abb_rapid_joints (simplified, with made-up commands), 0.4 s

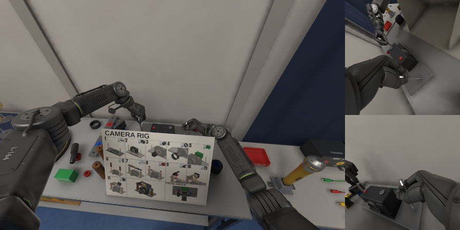R joints 32 10 -28 65 74 -40 12, 619 6 906, -7 86 -50, 100 8 0, 0, tips 13 35 104, 20 42 105, 5 41 105, -8 34 51, -18 34 46. L joints 77 36 -90 53 113 -65 -87, 622 246 931, 14 17 -98, 4 98 18, 0, tips 13 -36 103, 20 -46 105, 5 -44 103, -9 -36 47, -18 -35 43. Torso joints 793. Base. Camera 138 11 1467, 71 8 -70, 11 -99 0
T_ROB_R: MoveAbsJ [32.3,10.2,-28.2,64.9,74.1,-40.2,12.1], v10, fine, tool0;
T_ROB_R: g_MoveTo 0.0;
T_ROB_R: Set_thumb [12.7,34.7,104.1];
T_ROB_R: Set_index [19.8,42.0,105.2];
T_ROB_R: Set_middle [5.5,41.2,105.0];
T_ROB_R: Set_ring [-7.9,34.2,51.2];
T_ROB_R: Set_little [-17.5,33.6,46.4];
T_ROB_L: MoveAbsJ [76.6,35.7,-90.1,52.6,112.7,-65.1,-86.9], v10, fine, tool0;
T_ROB_L: g_MoveTo 0.0;
T_ROB_L: Set_thumb [13.5,-36.4,103.5];
T_ROB_L: Set_index [20.2,-45.5,104.7];
T_ROB_L: Set_middle [5.2,-44.2,103.5];
T_ROB_L: Set_ring [-8.9,-35.8,46.7];
T_ROB_L: Set_little [-18.3,-34.9,42.9];
Set_torso [793.1];
Set_base [0.0,0.0,0.0];

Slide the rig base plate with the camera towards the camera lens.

T_ROB_R: MoveAbsJ [25.4,16.2,-29.2,77.7,68.0,-37.4,23.2], v150, fine, tool0;
T_ROB_R: Set_thumb [12.9,38.2,103.3];
T_ROB_R: Set_index [18.8,37.0,104.2];
T_ROB_R: Set_middle [5.5,37.3,104.1];
T_ROB_R: Set_ring [-8.0,34.6,51.4];
T_ROB_R: Set_little [-17.2,33.6,46.2];
T_ROB_L: MoveAbsJ [77.8,35.3,-92.6,55.8,113.8,-64.6,-86.8], v40, fine, tool0;
T_ROB_L: Set_thumb [15.0,-56.2,93.5];
T_ROB_L: Set_index [17.7,-36.3,100.8];
T_ROB_L: Set_middle [4.8,-37.5,99.9];
T_ROB_L: Set_ring [-9.1,-36.0,46.3];
T_ROB_L: Set_little [-18.0,-34.9,42.9];
Set_base [0.1,0.1,0.0];
